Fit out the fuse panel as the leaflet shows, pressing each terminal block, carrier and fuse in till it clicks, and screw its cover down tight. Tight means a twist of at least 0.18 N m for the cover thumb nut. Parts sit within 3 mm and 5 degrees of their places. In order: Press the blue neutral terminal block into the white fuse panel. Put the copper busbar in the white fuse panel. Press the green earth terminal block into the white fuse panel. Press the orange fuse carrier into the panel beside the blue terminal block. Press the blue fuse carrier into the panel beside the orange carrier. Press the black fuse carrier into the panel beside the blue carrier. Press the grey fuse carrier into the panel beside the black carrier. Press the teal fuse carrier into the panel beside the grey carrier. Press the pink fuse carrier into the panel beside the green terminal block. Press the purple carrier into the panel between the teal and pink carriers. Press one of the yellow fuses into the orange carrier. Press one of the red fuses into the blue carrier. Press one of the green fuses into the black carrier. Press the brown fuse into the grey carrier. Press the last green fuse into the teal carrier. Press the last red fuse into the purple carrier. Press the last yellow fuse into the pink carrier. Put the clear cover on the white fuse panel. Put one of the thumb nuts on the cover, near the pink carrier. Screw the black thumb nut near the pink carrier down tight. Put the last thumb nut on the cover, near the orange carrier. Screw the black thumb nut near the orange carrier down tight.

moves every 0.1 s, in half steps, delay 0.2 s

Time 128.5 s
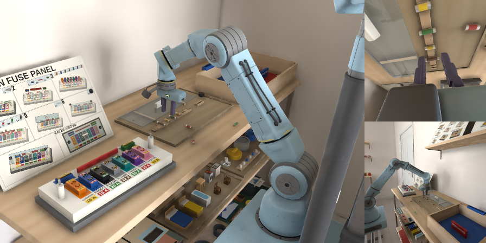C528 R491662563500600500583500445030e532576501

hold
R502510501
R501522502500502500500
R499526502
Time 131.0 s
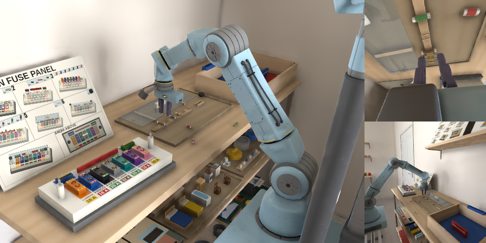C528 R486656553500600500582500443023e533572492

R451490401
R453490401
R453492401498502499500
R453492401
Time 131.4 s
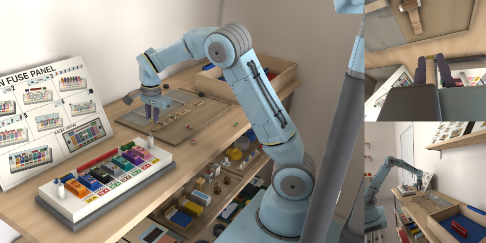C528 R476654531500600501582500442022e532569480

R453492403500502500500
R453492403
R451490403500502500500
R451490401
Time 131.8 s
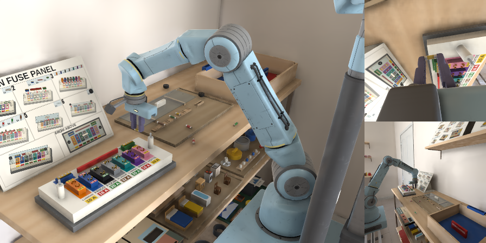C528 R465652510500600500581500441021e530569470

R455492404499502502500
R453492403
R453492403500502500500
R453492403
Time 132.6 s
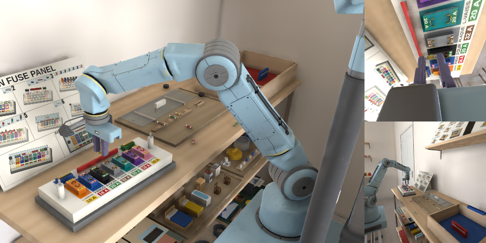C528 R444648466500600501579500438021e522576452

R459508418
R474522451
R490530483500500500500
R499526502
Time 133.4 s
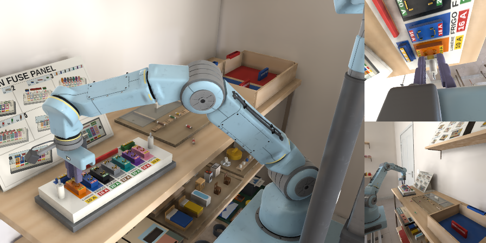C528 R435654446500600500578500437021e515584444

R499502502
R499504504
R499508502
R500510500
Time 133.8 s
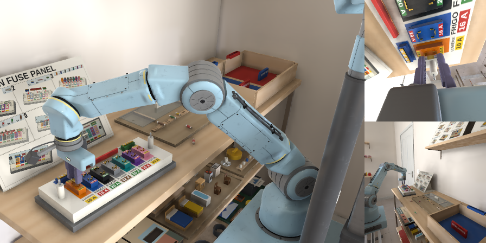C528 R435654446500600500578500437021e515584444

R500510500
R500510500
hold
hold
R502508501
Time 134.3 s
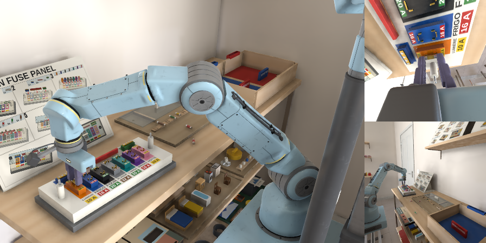C528 R435655447500600500578500438021e514584444

hold
hold
R502508501
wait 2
R502518501
R502528501
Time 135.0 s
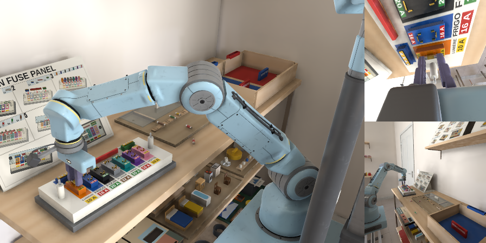C528 R435656447500600499578500438021e514584444

R500526500
R500524500502500499500
R500512500
R500502500
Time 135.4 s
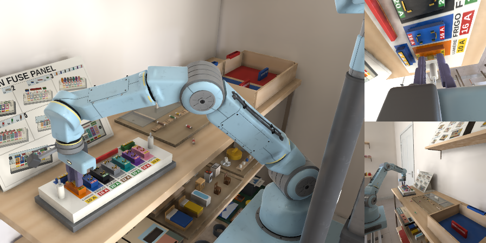C528 R435656446499600499578500438021e514584444

R500498500
hold
hold
R499498504500500500510
R496500505500500500508
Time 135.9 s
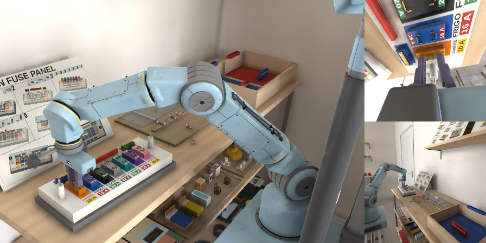C528 R435656446500600500578500438021e514584444

hold
hold
hold
hold
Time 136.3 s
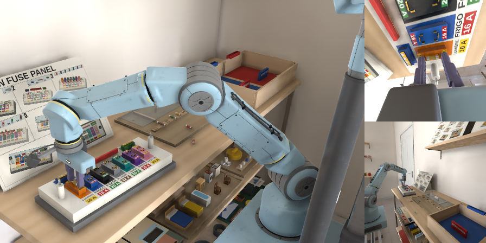C528 R434656447500600500578500438030e514584444

hold
R500478500
R503454505500500500503
R520446526
R537452552500502500500
R552470573
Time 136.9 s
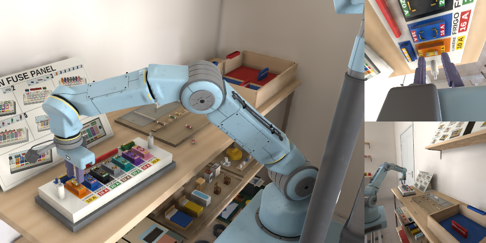C528 R435650448500600500578500438033e517581446

R558490581500502500500
R559498585
R559498583500502500500
R559498583
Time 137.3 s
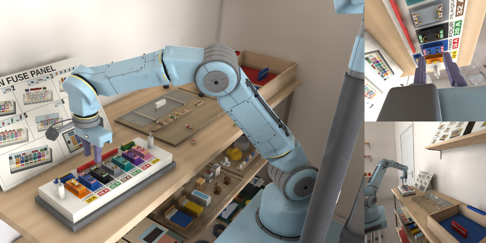C528 R445645462500600500577500437033e524574451

R561498584501502498500
R559498585501504498500
R559498585
R559498583500502500500
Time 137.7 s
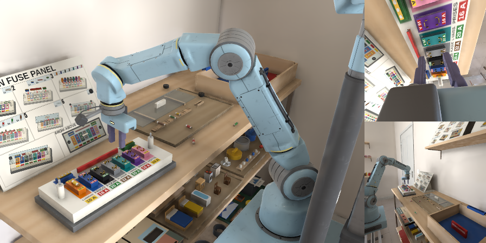C528 R460644483500600500576500435033e535566461

R561498584
R557498583500502500500
R559498585
R559496583502502501500
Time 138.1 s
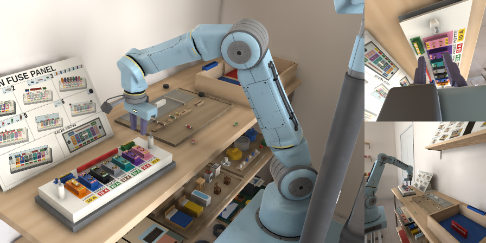C528 R473644502500600500575500434033e542562468

R559498583
R561498584501504498500
R561498586
R559498583500502500500
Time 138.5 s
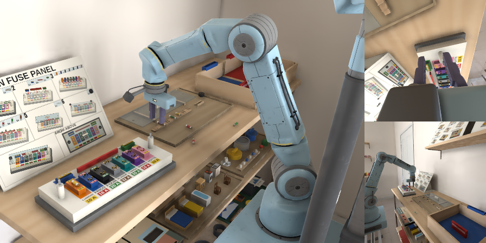C528 R486643521500600500574501433033e546560474

R559498585
R559498585500502500500
R557500583
R555510578500502500500
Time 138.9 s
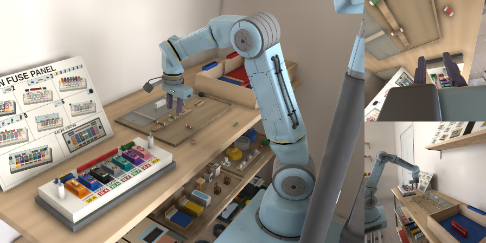C528 R500643539500600500573500432033e548561481

R546526565
R529542544502502499500
R518554526
R505560510
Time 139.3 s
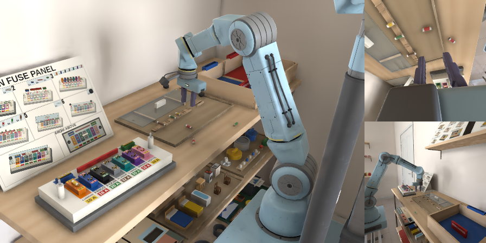C528 R511646555500600500572500431033e547564489

R501562502e473518513
R499554498e474516511
R499544498e480514511
R500526500
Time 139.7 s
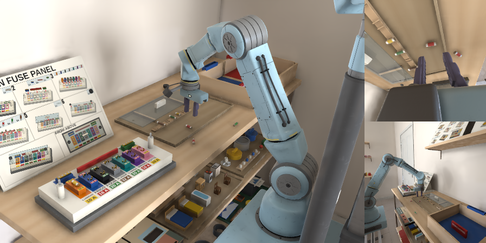C528 R512659557500600501572500431033e541567493

hold
hold
hold
R500510500498502501500
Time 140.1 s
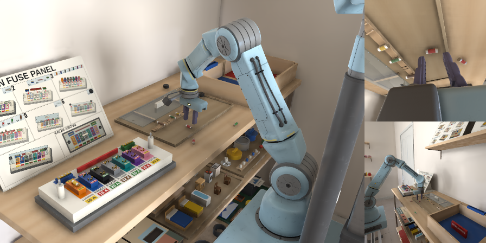C528 R512664557500600501572500431033e540568494

R500520500
R500524500498502499500
R500522500
R501516498
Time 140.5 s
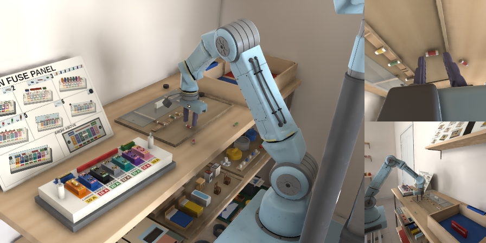C528 R512667557500600499571500430033e539570495

hold
R501502498
R500500500500500500467
hold
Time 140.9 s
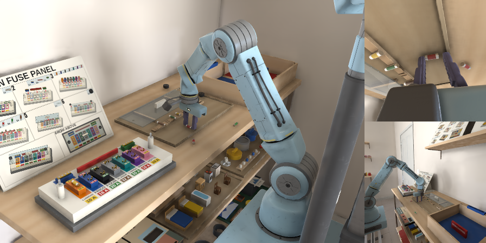C528 R512670557500600499571499429033e538570496

hold
hold
hold
hold
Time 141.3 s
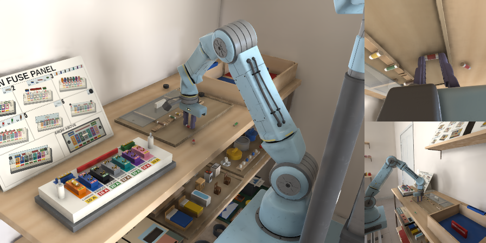C528 R512670557500600499571499429025e538570496

hold
hold
R502476501
R502448501
R501418498
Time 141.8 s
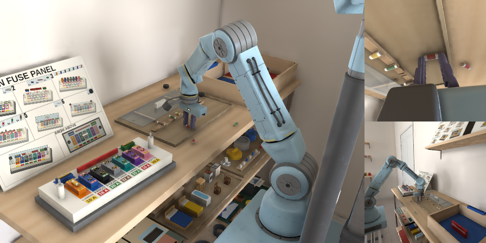C528 R512669557500600499571499429024e539569495

R497402497
R487402480
R474416459500498500500
R456448435
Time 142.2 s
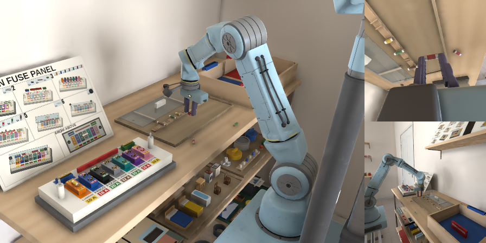C528 R512650556500600499571500429024e546564489

R442480419500498500500
R438500412
R438502410500498500500
R437502409500496500500
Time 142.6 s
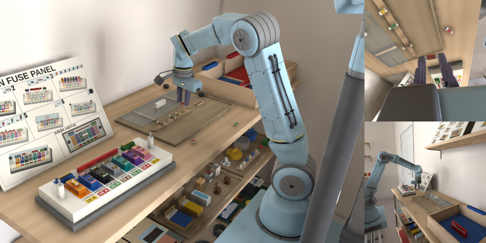C528 R501641541500600500572500430024e548561479

R436504411
R438502412499498502500
R438502412499496502500
R438502412498496499500
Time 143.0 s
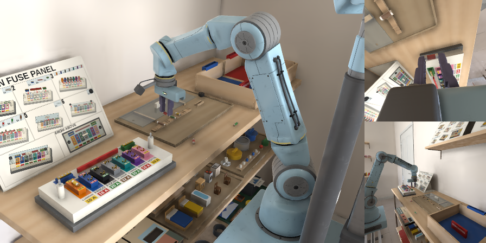C528 R487641521500600500573500432024e546560472

R438502412
R436500409500498500500
R436502409499496502500
R436502411
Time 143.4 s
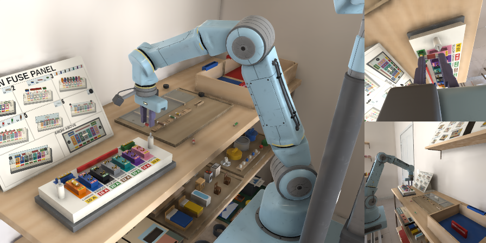C528 R475642504500600499574499433024e543562467

R436502409500498500500
R437502407500496500500
R436502409
R436502411499498502500
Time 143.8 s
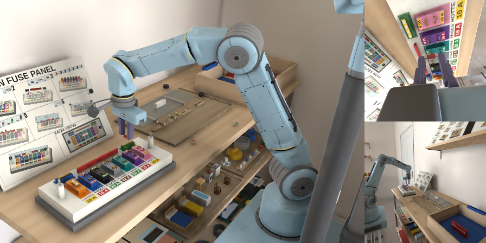C528 R459642481500600500576500435024e533567458

R438506412500498500500
R444518420500498500500
R454534435
R475540464499498502500
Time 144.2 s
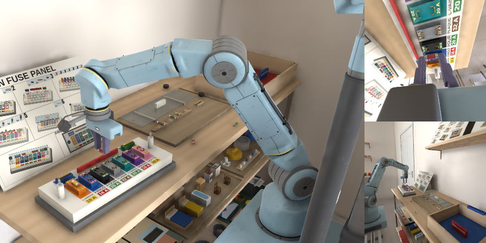C528 R446643461500600499577500436024e524574451

R491536489
R499528502
R501520502
hold
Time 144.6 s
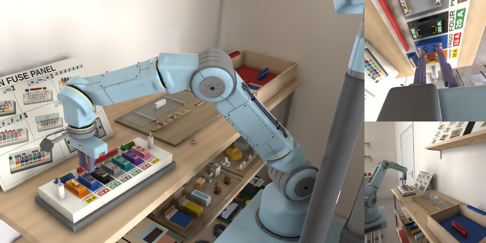C528 R441651454499600499578500437024e520578448

R500502500
hold
hold
hold
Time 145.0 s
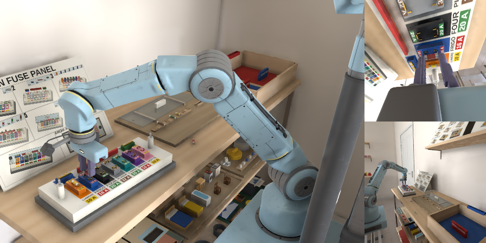C528 R441653454499600499578500437024e520578448

R499502502501500498500
R499506502
R500510500
R501510498
R500510500
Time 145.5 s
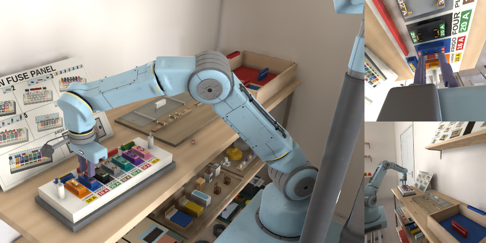C528 R441654455500600500578500437024e519579448

R500510500
hold
hold
R500520500
R500530500
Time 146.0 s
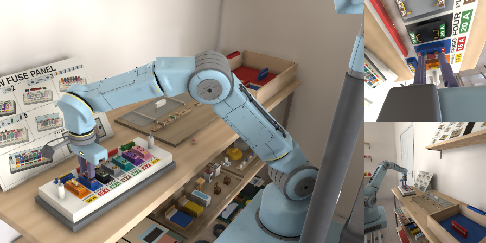C528 R441655455500600499578499437024e519579448

R500526500
R500524500
R500512500
R500500500
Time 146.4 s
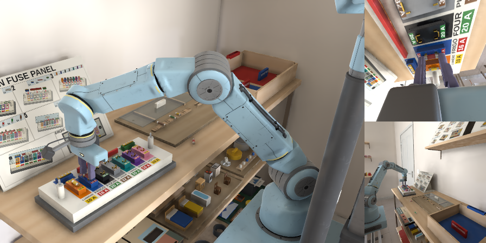C528 R441656455500600499578500437024e518579448

R500498500
hold
hold
R499498504500500500510
R496500505500500500508
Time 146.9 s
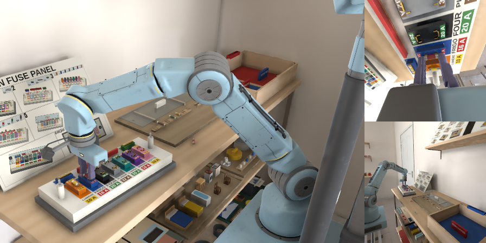C528 R441656454500600500578500437024e519579448

hold
hold
hold
hold
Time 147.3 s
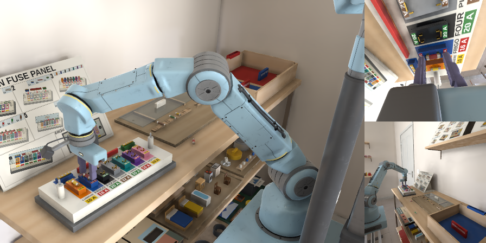C528 R440656455500600499578500437032e518579448

hold
R502476501
R504456509500500500506
R520460541500498500500
R534482576
R544496594
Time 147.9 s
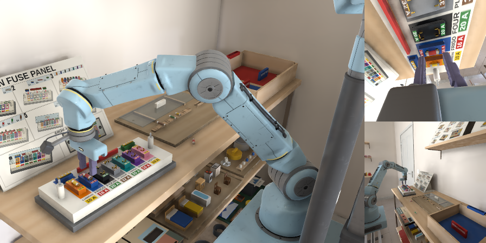C528 R441649457500600500578500437034e521576450

R547504597500498500500
R546506594
R543506596
R543506596
